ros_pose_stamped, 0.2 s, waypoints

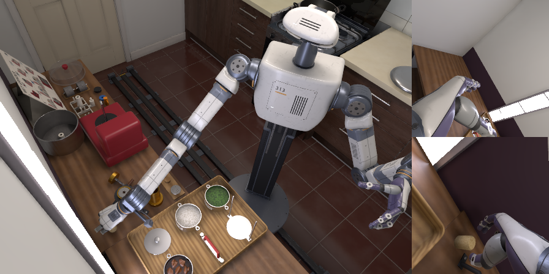R 693 -512 84, -18 -43 -88, 92 -40 0, 56, tips 15 11 124, 23 82 125, 6 82 125, -10 40 66, -21 39 60. L 464 306 461, 45 -88 -13, -86 -47 21, 96, tips 15 12 123, 21 -106 124, 4 -106 125, -13 -107 122, -28 -104 102. Base. Camera 1045 -8 1270, -60 -21 -77, -37 93 4
right_pose: {position: {x: 0.6926, y: -0.5118, z: 0.0841}, orientation: {x: 0.812, y: 0.532, z: -0.200, w: 0.133}}
right_gripper: {position: 0.0556}
right_thumb: {thumb_x: 0.0152, thumb_y: 0.0113, thumb_z: 0.1243}
right_index: {index_x: 0.0235, index_y: 0.0819, index_z: 0.1252}
right_middle: {middle_x: 0.0062, middle_y: 0.0821, middle_z: 0.1250}
right_ring: {ring_x: -0.0098, ring_y: 0.0405, ring_z: 0.0657}
right_little: {little_x: -0.0215, little_y: 0.0388, little_z: 0.0600}
left_pose: {position: {x: 0.4637, y: 0.3065, z: 0.4614}, orientation: {x: 0.678, y: -0.322, z: 0.525, w: 0.402}}
left_gripper: {position: 0.0960}
left_thumb: {thumb_x: 0.0150, thumb_y: 0.0120, thumb_z: 0.1231}
left_index: {index_x: 0.0211, index_y: -0.1056, index_z: 0.1242}
left_middle: {middle_x: 0.0040, middle_y: -0.1062, middle_z: 0.1253}
left_ring: {ring_x: -0.0126, ring_y: -0.1069, ring_z: 0.1215}
left_little: {little_x: -0.0282, little_y: -0.1044, little_z: 0.1022}
base: {forward: 0.0000, left: 0.0000, turn_left: 0.000}

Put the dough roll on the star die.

right_pose: {position: {x: 0.6916, y: -0.5134, z: 0.0766}, orientation: {x: 0.812, y: 0.532, z: -0.200, w: 0.134}}
right_gripper: {position: 0.0541}
right_thumb: {thumb_x: 0.0152, thumb_y: 0.0139, thumb_z: 0.1243}
right_index: {index_x: 0.0234, index_y: 0.0793, index_z: 0.1252}
right_middle: {middle_x: 0.0062, middle_y: 0.0796, middle_z: 0.1250}
right_ring: {ring_x: -0.0099, ring_y: 0.0411, ring_z: 0.0652}
right_little: {little_x: -0.0212, little_y: 0.0388, little_z: 0.0595}
base: {forward: -0.0002, left: -0.0001, turn_left: 0.000}
